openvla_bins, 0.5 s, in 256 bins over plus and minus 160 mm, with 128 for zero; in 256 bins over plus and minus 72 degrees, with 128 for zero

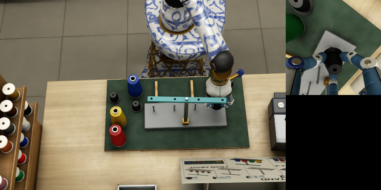R 270 25 1524, 9 52 85, 0 85 -52, 28, tips 0 -23 146, 19 11 147, -18 10 146. Base. Camera 2401, -7 -43 -90

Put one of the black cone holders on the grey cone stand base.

131 144 161 128 128 128 23 128 128 128 128 128 128 128 128 128 128 128 128
